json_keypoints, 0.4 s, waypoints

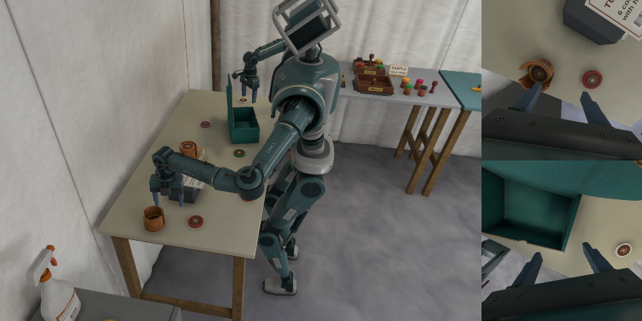R 298 -360 155, 0 1 -100, 71 -71 -1, 78. L 466 431 113, 2 1 -100, -98 -20 -2, 76. Base. Camera 79 1256 1011, 12 -78 -62, -98 -17 3
{"right": {"points": [298.0, -360.4, 274.6, 263.1, -325.1, 154.9, 332.4, -394.4, 154.3]}, "left": {"points": [463.2, 430.1, 233.1, 418.9, 421.5, 112.1, 512.5, 440.9, 114.3]}, "base": [0.0, 0.0, 0.000]}

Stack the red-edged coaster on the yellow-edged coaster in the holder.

{"right": {"points": [298.2, -360.4, 274.5, 263.3, -325.2, 154.8, 332.7, -394.4, 154.3]}, "left": {"points": [380.1, 408.5, 191.1, 335.8, 397.8, 70.2, 429.3, 417.1, 72.0]}, "base": [-0.1, -0.1, 0.000]}
